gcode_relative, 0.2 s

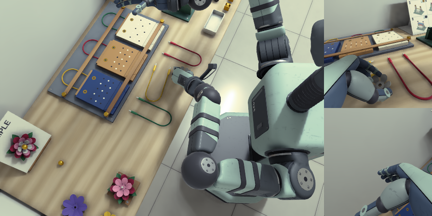R 549 -214 361, 79 61 9, 60 -73 -32, 81, tips 13 -10 103, 18 89 104, 3 90 105, -11 90 102. L 368 -197 34, -18 -64 -75, -96 29 -1, 17, tips 13 -19 104, 13 -60 105, 5 -36 59, -8 -34 52. Base. Camera 434 296 945, 1 -35 -94, -100 -3 0

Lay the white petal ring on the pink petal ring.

T2 G91 G1 X20.2 Y43.0 Z8.1 A0.5 B-0.1 C3.4 S2.3
